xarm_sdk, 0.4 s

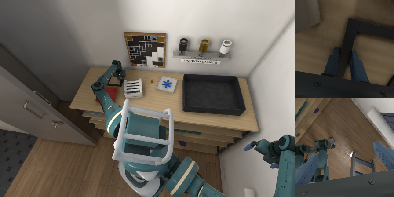R 362 -441 283, 0 0 -100, 0 -100 0, 110. L 390 662 13, 0 0 -100, -54 84 0, 22. Base. Camera -67 -175 1055, 37 41 -84, 66 -75 -7
right.set_servo_cartesian([361.5, -441.5, 282.8, 180.0, 0.0, -0.1])
right.set_gripper_position(850)
left.set_servo_cartesian([390.0, 661.9, 13.2, 179.7, 0.1, -147.0])
left.set_gripper_position(170)
base.move(0.0, 0.0, 0.0)

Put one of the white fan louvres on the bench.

right.set_servo_cartesian([361.4, -441.2, 283.1, 180.0, 0.0, -0.1])
left.set_servo_cartesian([390.3, 661.2, 24.7, 179.7, 0.1, -147.2])
left.set_gripper_position(254)
base.move(-0.1, 0.2, 0.0)
